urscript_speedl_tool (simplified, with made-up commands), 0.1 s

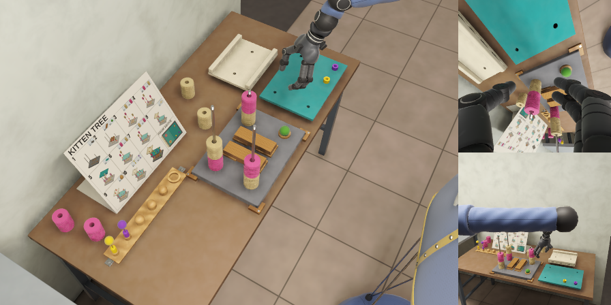R 207 1285 1214, -38 92 -8, 42 10 -90, 72, tips 0 -48 177, 15 46 178, -15 46 178. Base. Camera 1501, -1 83 56, 100 1 0

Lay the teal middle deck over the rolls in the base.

speedl(in_tool([0.229, 0.021, -0.020, 0.08, 0.15, -0.63]), a=5)
rq_move(134)
set_thumb([0.000, 0.000, 0.000])
set_index([0.000, 0.000, 0.000])
set_middle([0.000, 0.000, 0.000])
set_base([0.000, 0.000, 0.00])
